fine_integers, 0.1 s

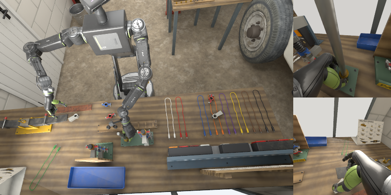R 520 -372 208, 25 36 -90, 83 -56 0, 55, tips 15 -1 124, 15 95 125, 7 43 74, -10 40 66, -21 39 59. L 710 52 42, 29 -36 -89, -77 -64 0, 17, tips 14 -24 124, 16 -67 125, 7 -45 63, -10 -42 56, -22 -42 51. Base. Camera 908 307 1167, -41 -7 -91, 5 99 -11
51986,-37172,20794,-25344,-13488,-5908,5486,1514,-83,12411,1508,9462,12546,656,4344,7400,-973,3995,6577,-2137,3924,5943,71013,5189,4162,25966,-12216,6288,1742,1440,-2382,12449,1560,-6734,12540,674,-4514,6296,-1012,-4238,5612,-2187,-4177,5098,0,0,0

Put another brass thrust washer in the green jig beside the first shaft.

51978,-37172,20799,-25352,-13496,-5906,5490,1508,-90,12409,1512,9481,12543,657,4346,7411,-980,3990,6625,-2139,3911,5979,71070,5170,4032,25972,-12214,6291,2054,1440,-2082,12449,1560,-7034,12540,676,-4441,6276,-1062,-4193,5669,-2148,-4178,5093,2,-6,0
